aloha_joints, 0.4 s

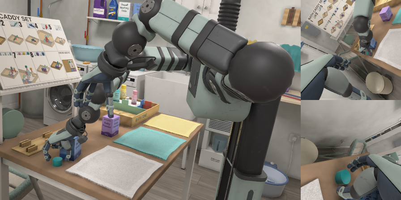R joints 92 -18 52 59 56 17 -11, 562 71 25, 1 -11 -99, 100 3 0, 48, tips 12 10 104, 20 70 105, 6 70 105, -8 34 55. L joints 142 79 65 126 68 -17 -75, 409 277 284, 0 0 -100, -76 64 0, 81, tips 13 10 103, 18 -89 104, 3 -89 105, -11 -90 102. Torso joints 753. Base. Camera 309 889 480, -4 -97 -25, -99 1 12
[2.485, 1.379, 1.131, 2.193, 1.190, -0.297, -1.318, 1.00, 0.013, 0.010, 0.103, 0.018, -0.089, 0.104, 0.003, -0.089, 0.105, -0.011, -0.090, 0.102, 1.601, -0.317, 0.906, 1.028, 0.971, 0.304, -0.190, 0.59, 0.012, 0.010, 0.104, 0.020, 0.070, 0.105, 0.006, 0.070, 0.105, -0.008, 0.034, 0.055, 0.753, 0.000, 0.000, 0.000]

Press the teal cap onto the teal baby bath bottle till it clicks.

[2.485, 1.379, 1.131, 2.193, 1.190, -0.297, -1.317, 1.00, 0.013, 0.010, 0.103, 0.018, -0.089, 0.104, 0.003, -0.089, 0.105, -0.011, -0.090, 0.102, 1.588, -0.322, 0.897, 1.016, 0.962, 0.307, -0.192, 0.59, 0.012, 0.010, 0.104, 0.020, 0.069, 0.105, 0.006, 0.069, 0.105, -0.008, 0.034, 0.055, 0.753, 0.000, 0.000, 0.000]
